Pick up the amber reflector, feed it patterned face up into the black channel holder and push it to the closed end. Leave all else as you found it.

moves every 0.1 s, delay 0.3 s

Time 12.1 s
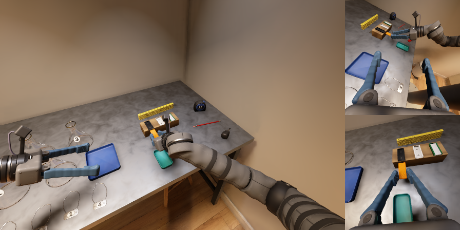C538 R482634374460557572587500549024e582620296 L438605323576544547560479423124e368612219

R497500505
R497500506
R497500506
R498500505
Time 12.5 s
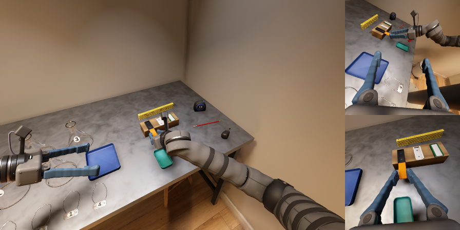C538 R481634377461558572588500548024e580619297 L438605323576544547560479423124e368612219

hold
hold
hold
R498500504
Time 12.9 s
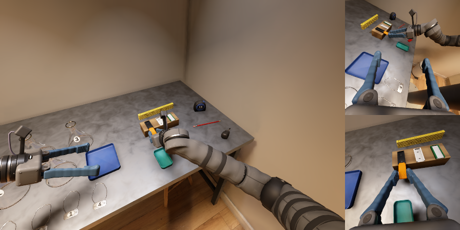C538 R479634378461557572588501548024e579619298 L438605323576544547560479423124e368612219

R496500509
R494500512
R493500513
R494500511
R495500509501500500510
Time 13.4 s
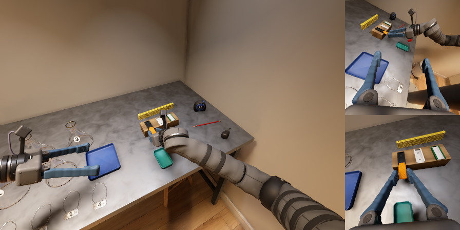C538 R479634380461558572588500548024e578618299 L438605323576544547560479423124e368612219

R497500505
hold
R500500501
hold
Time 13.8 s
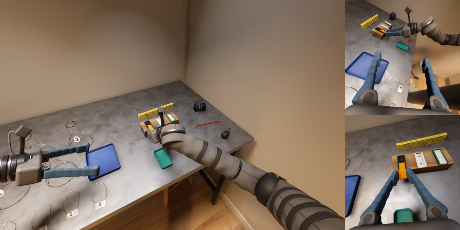C538 R477634384461558572588500548024e575617301 L438605323576544547560479423124e368612219

hold
R501500499
R502501495
R505503491
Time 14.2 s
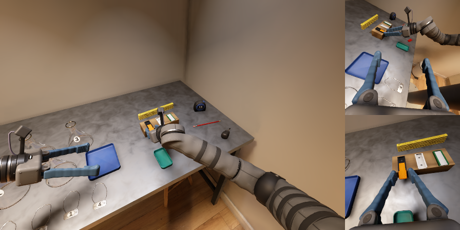C538 R476634384460557572588500548034e575616301 L438605323576544547560479423124e368612219

R507505488500501500500
R508507486
R507508487
R506508488
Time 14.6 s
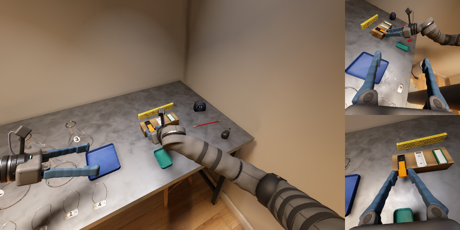C538 R477635382461557572588500548034e576617300 L438605323576544547560479423124e368612219

R505506492
R502503496
hold
R500501500500501500466
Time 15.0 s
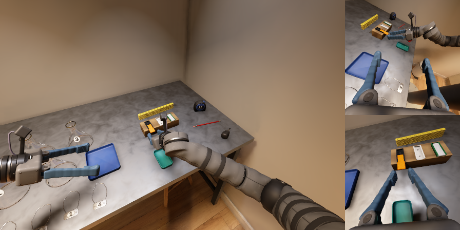C538 R480638378461557572588500547034e579619297 L438605323576544547560479423124e368612219

R500500500
hold
hold
hold
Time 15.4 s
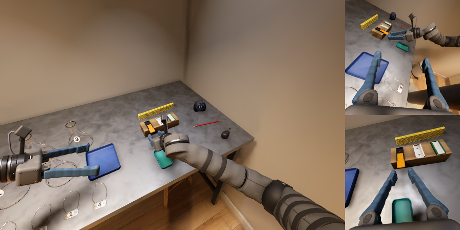C538 R480638377461557573588500547034e580620297 L438605323576544547560479423124e368612219

hold
R499500501
R497501505
R494502510
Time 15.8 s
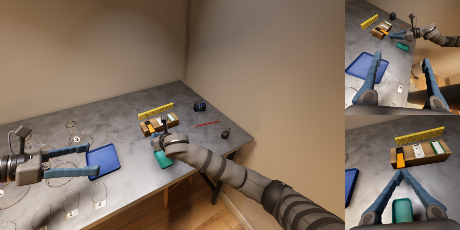C538 R480638378462557573589500546000e579620296 L438605323576544547560479423124e368612219

R493502513
R493500513
R494500512e491497505
R494500511e491498504
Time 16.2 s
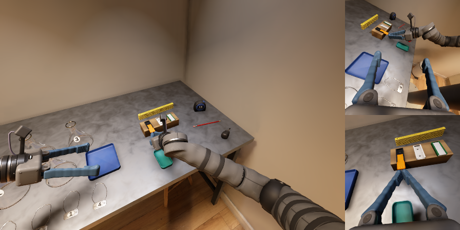C538 R479639380462557573589500546000e578620297 L438605323576544547560479423124e368612219

R495500509e492498504
R496500508e494497504
R497499506e495497503
R497500505e496498503
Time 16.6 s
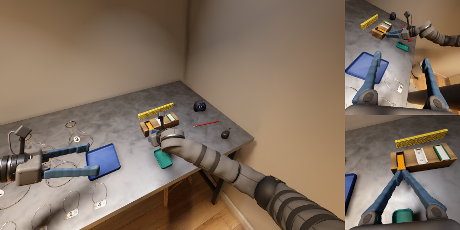C538 R477639384462557573589500547000e575619299 L438605323576544547560479423124e368612219

Re497499502
R499500502
hold
hold
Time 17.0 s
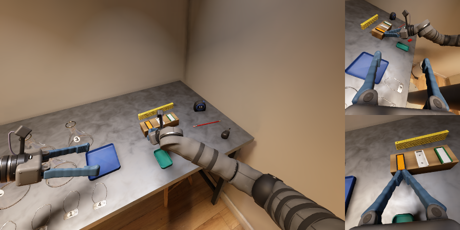C538 R476639386462557573589500546000e573618300 L438605323576544547560479423124e368612219

R503497495500500500540
R507494487500500500540
R512485478500500500540
R514475473500500500540
R515466473500500500540
R513463475499500500540
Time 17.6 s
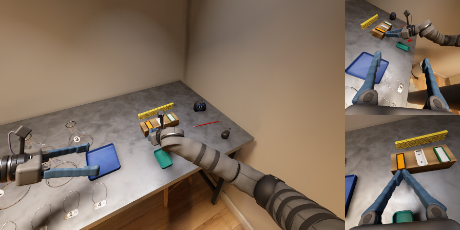C538 R477637383462557573588500547000e575618300 L438605323576544547560479423124e368612219

R510468482499500499531e505497501
R507475488
R503486493
R502493497500500500500
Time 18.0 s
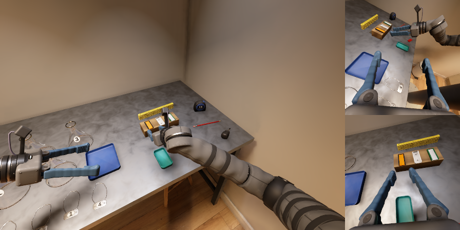C538 R482626374461557573588500547040e580618298 L438605323576544547560479423124e368612219

hold
R500500500
hold
hold
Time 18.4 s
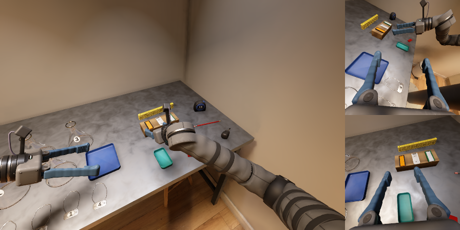C538 R483621372462557572588500547070e580617299 L438605323576544547560479423124e368612219

hold
hold
hold
hold
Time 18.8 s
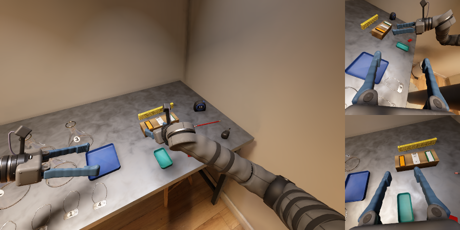C538 R483621372462557572588500547070e580617299 L438605323576544547560479423124e368612219

hold
hold
hold
hold
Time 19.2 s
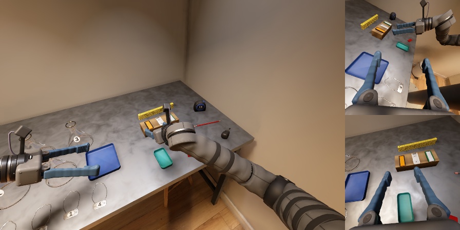C538 R483621372462557572588500547070e580617299 L438605323576544547560479423124e368612219

done
